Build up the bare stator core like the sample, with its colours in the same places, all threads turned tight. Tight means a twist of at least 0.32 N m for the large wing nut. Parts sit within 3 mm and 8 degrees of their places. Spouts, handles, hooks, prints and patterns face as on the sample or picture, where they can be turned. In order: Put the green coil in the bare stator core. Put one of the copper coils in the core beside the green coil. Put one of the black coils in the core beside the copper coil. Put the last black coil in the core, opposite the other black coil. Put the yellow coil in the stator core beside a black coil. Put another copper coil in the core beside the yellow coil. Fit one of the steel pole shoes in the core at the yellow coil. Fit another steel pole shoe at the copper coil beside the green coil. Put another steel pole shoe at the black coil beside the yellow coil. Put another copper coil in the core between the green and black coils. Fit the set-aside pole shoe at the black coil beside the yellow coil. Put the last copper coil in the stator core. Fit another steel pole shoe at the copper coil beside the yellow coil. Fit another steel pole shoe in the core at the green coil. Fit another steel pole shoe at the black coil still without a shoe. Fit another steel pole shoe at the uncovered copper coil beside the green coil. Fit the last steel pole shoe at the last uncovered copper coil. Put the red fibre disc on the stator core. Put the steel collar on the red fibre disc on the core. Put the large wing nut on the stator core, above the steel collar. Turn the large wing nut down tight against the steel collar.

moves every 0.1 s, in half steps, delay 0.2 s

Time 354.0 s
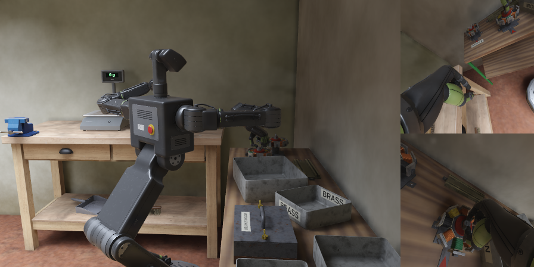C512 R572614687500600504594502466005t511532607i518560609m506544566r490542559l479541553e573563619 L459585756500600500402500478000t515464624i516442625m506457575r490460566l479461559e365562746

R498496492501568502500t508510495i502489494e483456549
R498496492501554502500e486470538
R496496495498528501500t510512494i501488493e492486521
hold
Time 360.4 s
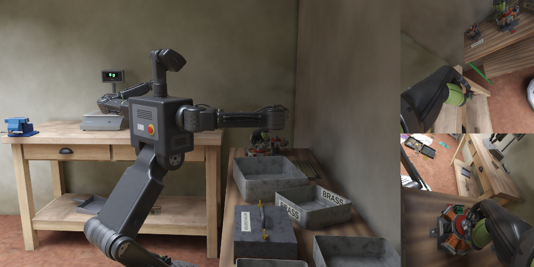C512 R573614687500600503424498565005t510532606i519560607m506543569r491540562l479539556e573562601 L459585756500600500402500478000t515464624i516442625m506457575r490460566l479461559e365562746

R504500499502540499500t511519490i502482489m500500497r500500497l500500498
hold
Ri502482489m500500497r500501498l500501498
Rt515519489m500501498
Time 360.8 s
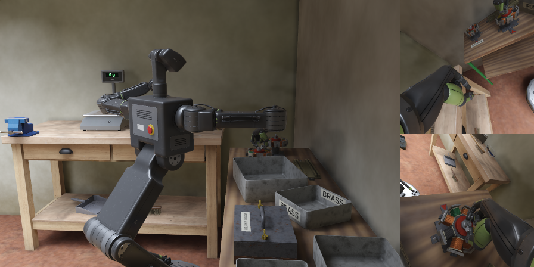C512 R572613687500600503446497584003t506533606i520560608m506544566r490540559l479540553e572561594 L459585756500600500402500478000t515464624i516442625m506457575r490460566l479461559e365562746

R506500500500496500500t510512495i501488494e499492504 Lt500510500i499490500
R506500500500478500500t502502499i501498499m500500501r500499501l500499501 L502498499t500522500i499478500
R504502499500462500500t499498500i500502500m500499502 Lt500532500i499469500
R501502498500456500500t498496500i499504500 Li500476500
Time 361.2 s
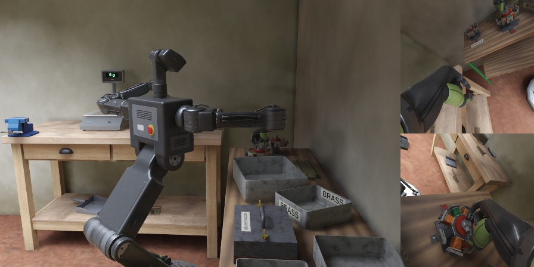C512 R573613687500600503442497581003t507533606i521560608m506544563r490541558l478541552e572561595 L459585756500600500402500478008t515469625i515437625m506457575r490460566l479461559e365563746

R502500499499456498500t499493501i499507500m500500502r500500501l501500501
R500498500499464498500t506494501i499507500m500500505r500500503l501500502
R498492499500476500500t508497500i497505500m500500506r500500503l500500502
R499482498t508499500i498501500m500500506
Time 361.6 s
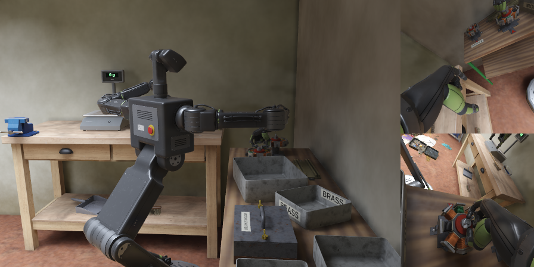C512 R573614687500600503419499559012t506528607i520566608m506544566r490540559l479540554e573562602 L460585756500600500402500478050t515497625i515409626m506457575r490460566l479461559e365563747

R499466498t505500500i498499500m500500504r500500502l500500502
R497446497r500500502e498476494
R495428489500504500500t501492500i498509499m500500501r500500502l500500502e498468486
R488414481500510500500t499485508i498519512r500500502l500500502e496464472 L499498498
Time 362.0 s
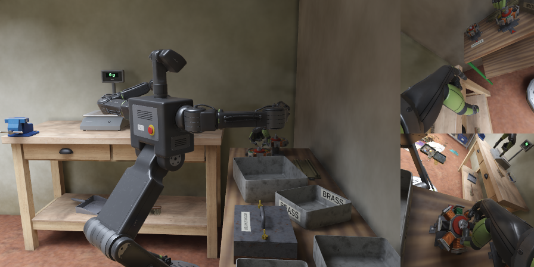C512 R573609687500600503415498553015t516526607i518568608m506543573r490540562l478539556e573561605 L460585756500600500402500478051t515498624i515408626m506457575r490460566l479461559e365563747

R480408468500516500500t499482515i498521517r500500502e493466456
R470410457500522500500t502484515l501500502e489466443
R462420444500526500500t501491508i500505505r500501501
R455434434499528502500
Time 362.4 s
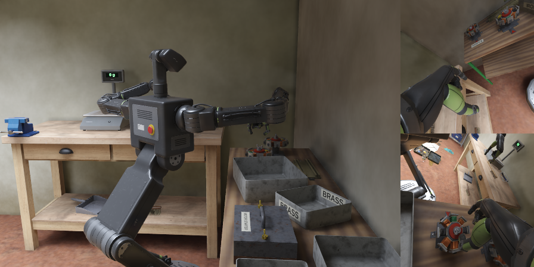C512 R570590682500600503420498560042t515509619i515590623m506543574r490540565l478539558e573554599 L460585756500600500402500478051t515498624i515408626m506457575r490460566l479461559e365562747

R452446429499532502500t500498501
R449464428500534500500
R454482437500530500500t498499500
R468502457501520502500t498500500
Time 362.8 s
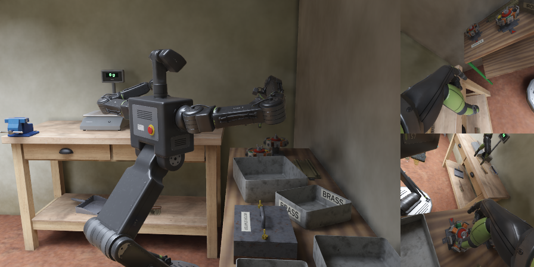C512 R560577668500600503436498577050t517502624i515592625m506543574r490540566l479539560e568550582 L460585756500600500402500478051t515498624i515408626m506457575r490460566l479461559e365563747

R484512480499512502500
R496508493
hold
hold
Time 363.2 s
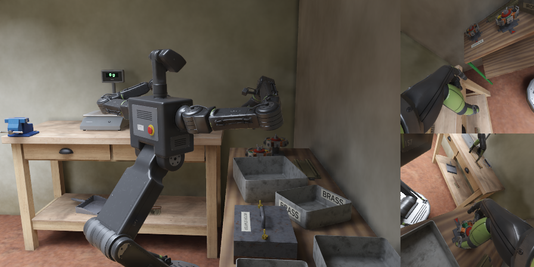C512 R553577660500600502447498585051t515502625i515592625m506543574r490540566l479539560e563553570 L459585756500600500402500478051t515498624i515408626m506457575r490460566l479461559e365563747

hold
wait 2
L501498496
L501496496
hold
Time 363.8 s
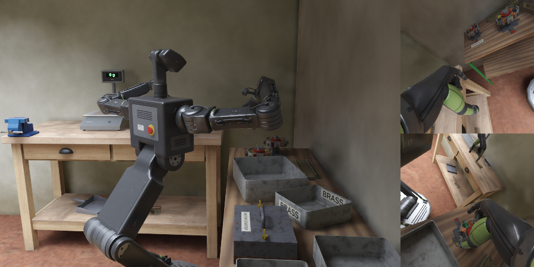C512 R554577660500600502447498585051t515502625i515592625m506543574r490540566l479539560e563553569 L459585756500600500402500478051t515498624i515408626m506457575r490460566l479461559e365563747

hold
hold
hold
hold
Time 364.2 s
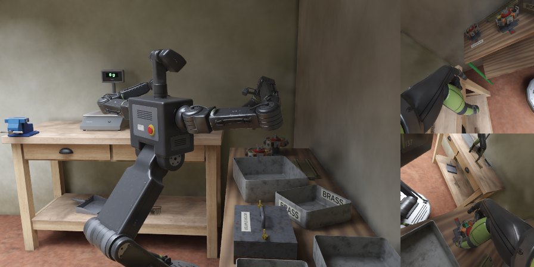C512 R554577660500600502447498585051t515502625i515592625m506543574r490540566l479539560e563553569 L460585755500600500402500478051t515498624i515408626m506457575r490460566l479461559e365562747

hold
hold
hold
hold
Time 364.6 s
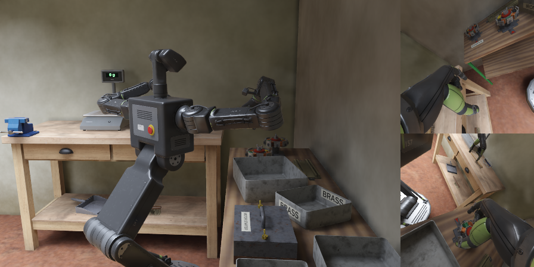C512 R554577660500600502447498585051t515502625i515592625m506543574r490540566l479539560e563553569 L460585755500600500402500478051t515498624i515408626m506457575r490460566l479461559e365562747

hold
hold
hold
hold
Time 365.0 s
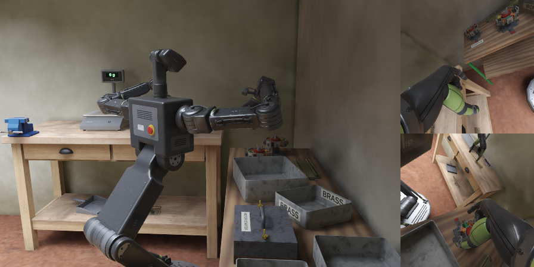C512 R554577660500600502447498585051t515502625i515592625m506543574r490540566l479539560e563553569 L460585755500600500402500478051t515498624i515408626m506457575r490460566l479461559e365562747

done
